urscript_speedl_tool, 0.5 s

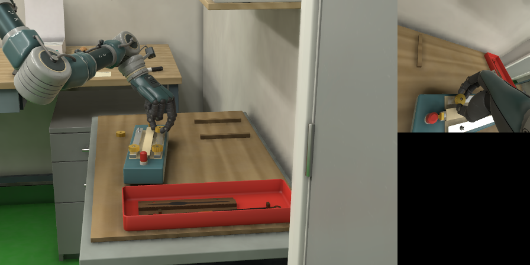R -99 541 1634, -1 100 0, 86 0 -51, 18, tips 13 29 124, 24 64 125, 5 60 125, -10 43 56, -22 42 51. Base. Camera 623, 0 32 95, 100 0 0

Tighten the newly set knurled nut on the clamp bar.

speedl(in_tool([-0.002, 0.000, -0.002, 0.01, 0.00, 0.22]), a=5)
rq_move(170)
set_thumb([0.001, -0.021, 0.000])
set_index([0.000, 0.014, 0.000])
set_middle([0.000, 0.025, -0.003])
set_ring([0.000, -0.004, 0.008])
set_little([0.001, -0.002, 0.005])
set_base([0.000, 0.000, 0.000])
